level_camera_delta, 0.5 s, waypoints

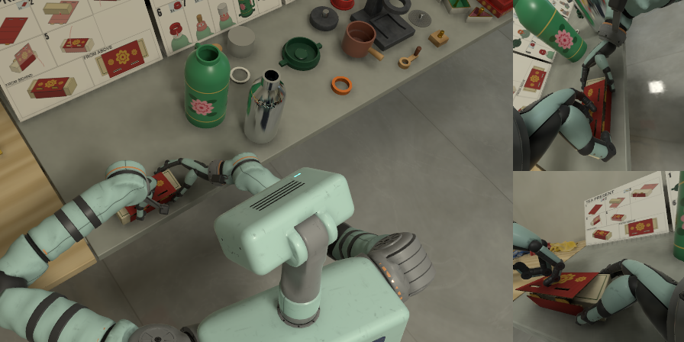R -89 1128 602, -72 50 -48, -56 -2 83, 66, tips 13 1 106, 17 81 106, 3 77 105. L -127 1089 521, -5 97 -25, -18 -26 -95, 26, tips 13 -13 90, 13 -66 91, 5 -37 63. Base. Camera 1150, 10 86 50, 99 -11 0

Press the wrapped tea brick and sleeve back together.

R499500500500500500476t501538496i499473501m500480497 L501508498500500500501t500500500i500501500m499500499 B500500500
